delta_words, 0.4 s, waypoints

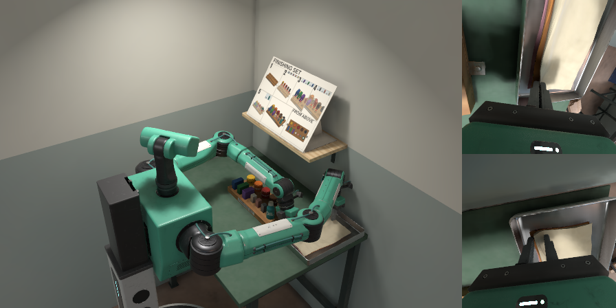R 441 1290 1488, 2 100 -6, 54 -6 -84, 22. L 251 1283 1371, 21 93 -32, 50 -38 -78, 3. Base. Camera 1321, -1 54 84, 100 1 0

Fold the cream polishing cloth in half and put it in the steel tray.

R up 1 away 1 tipaway 0 L up 2 tipaway 0 open 19 B500500500
